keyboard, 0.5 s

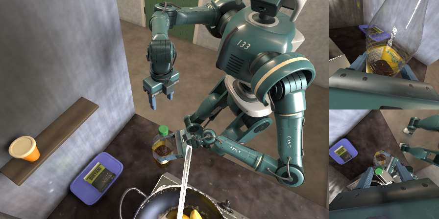R -2 540 455, 1 100 0, 78 -1 63, 64. L -3 779 389, -94 34 -10, -10 0 99, 81. Camera 896, 1 79 61, 100 -2 0

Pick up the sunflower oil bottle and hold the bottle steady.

L> d1 r26 x8
